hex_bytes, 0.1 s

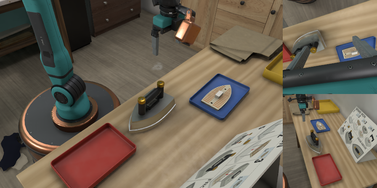R 90 462 764, 0 100 0, 74 0 67, 110. Camera 668, -1 68 74, 100 1 0

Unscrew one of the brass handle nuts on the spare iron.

7B37A580E800801A17000
